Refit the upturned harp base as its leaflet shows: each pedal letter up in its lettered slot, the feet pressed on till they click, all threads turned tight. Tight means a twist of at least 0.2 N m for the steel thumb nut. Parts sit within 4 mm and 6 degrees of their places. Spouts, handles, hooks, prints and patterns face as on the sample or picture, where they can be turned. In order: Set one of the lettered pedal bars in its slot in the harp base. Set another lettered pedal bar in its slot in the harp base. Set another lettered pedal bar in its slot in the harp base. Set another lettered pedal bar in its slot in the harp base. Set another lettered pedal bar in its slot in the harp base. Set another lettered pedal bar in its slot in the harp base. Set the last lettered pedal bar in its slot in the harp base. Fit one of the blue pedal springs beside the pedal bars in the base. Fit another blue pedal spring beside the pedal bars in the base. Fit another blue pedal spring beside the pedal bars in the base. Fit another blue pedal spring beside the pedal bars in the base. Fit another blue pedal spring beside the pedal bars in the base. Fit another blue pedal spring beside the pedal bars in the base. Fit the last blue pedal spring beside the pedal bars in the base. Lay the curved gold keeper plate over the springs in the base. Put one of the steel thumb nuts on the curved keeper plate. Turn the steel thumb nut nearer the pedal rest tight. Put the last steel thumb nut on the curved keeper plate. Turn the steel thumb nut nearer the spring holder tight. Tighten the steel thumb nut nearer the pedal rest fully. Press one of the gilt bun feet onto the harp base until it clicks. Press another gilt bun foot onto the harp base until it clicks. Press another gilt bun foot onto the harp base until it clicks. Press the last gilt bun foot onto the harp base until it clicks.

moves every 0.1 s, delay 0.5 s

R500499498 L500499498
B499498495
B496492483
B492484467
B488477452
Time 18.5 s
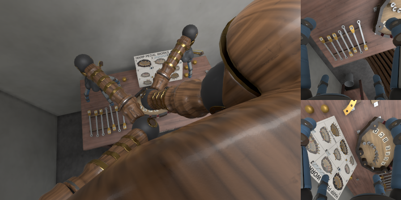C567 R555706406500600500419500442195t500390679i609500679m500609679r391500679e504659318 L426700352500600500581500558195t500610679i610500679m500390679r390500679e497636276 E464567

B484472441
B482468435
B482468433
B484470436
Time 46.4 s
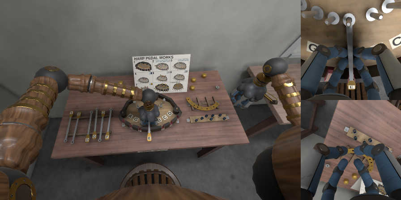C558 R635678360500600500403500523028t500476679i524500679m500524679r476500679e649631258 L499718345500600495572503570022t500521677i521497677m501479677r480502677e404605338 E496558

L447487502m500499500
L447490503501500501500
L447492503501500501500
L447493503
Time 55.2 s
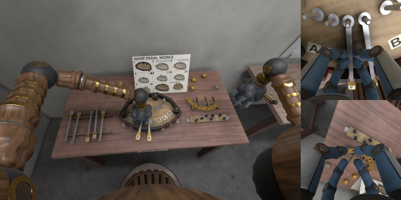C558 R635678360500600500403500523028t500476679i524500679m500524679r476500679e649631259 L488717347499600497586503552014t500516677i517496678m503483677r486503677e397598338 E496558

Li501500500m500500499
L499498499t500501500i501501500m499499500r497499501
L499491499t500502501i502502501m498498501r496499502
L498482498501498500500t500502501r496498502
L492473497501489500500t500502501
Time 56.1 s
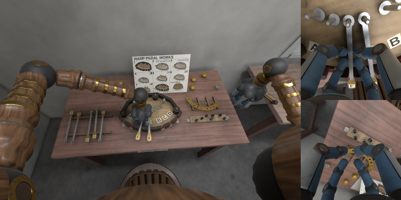C558 R635678360500600500403500523028t500476679i524500679m500524679r476500679e649631258 L488715347499600497585503552025t500522678i523499678m501478678r478501678e397597338 E496558

L464494490500467501500e464510472
L458499488500466501500
L454502487500466501500
L453504487501467501500
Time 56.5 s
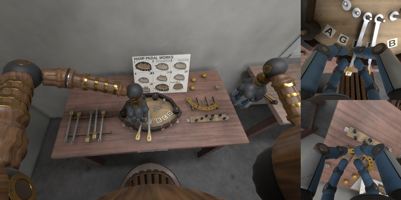C558 R635678360500600500403500523028t500476679i524500679m500524679r476500679e649631258 L481704345500600498563502577028t500524679i524500679m500476679r476500678e387593335 E496558

L455506487501467501500
L457506487500467501500
L457506488500467501500
L456506488500467501500
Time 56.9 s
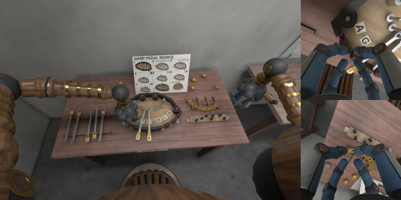C558 R635678360500600500403500523028t500476679i524500679m500524679r476500679e649631258 L465702340500600498516502599028t500524679i524500679m500476679r476500679e371597322 E496558

L456506488500467501500
L457506488500467501500
L457506488500466500500
L457506488501466500500
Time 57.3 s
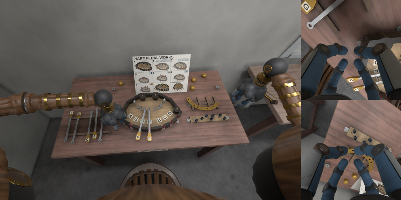C558 R636678360500600500403500523028t500476679i524500679m500524679r476500679e650631259 L446704336500600499466501594028t500524679i524500679m500476679r476500679e355601302 E496558

L457506488501467501500
L457506488500467501500
L457506488500467501500
L458506488500467501500
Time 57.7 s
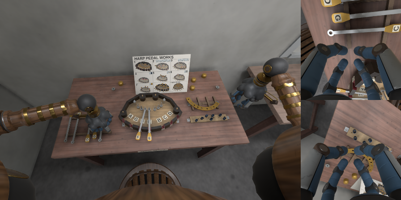C558 R636678360500600500403500523028t500476679i524500679m500524679r476500679e650631259 L427707331500600499424501565028t500524679i524500679m500476679r476500679e344605280 E496558

L458506488500467500500
L455506488500469500500
L453506487500472501500
L451507487500472501500
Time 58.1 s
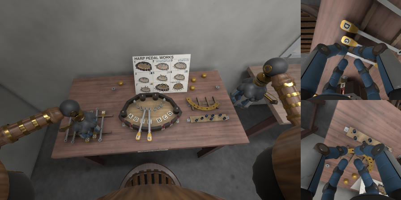C558 R636678360500600500403500523028t500476679i524500679m500524679r476500679e650631259 L408709326500600500402500519028t500524679i524500679m500476679r476500679e340609256 E496558

L450508487501472500500
L453509487501471500500
L459509488500472500500
L473511492500480501500
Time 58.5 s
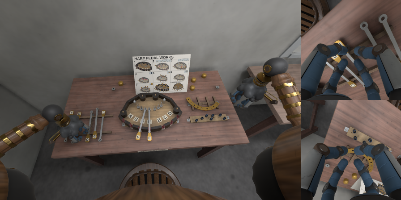C558 R636678360500600500403500523028t500476679i524500679m500524679r476500679e650631259 L389712321501600500404501471028t500524679i524500679m500476679r476500679e340612235 E496558

L486511496500489501500
L495507498500495501500
hold
hold
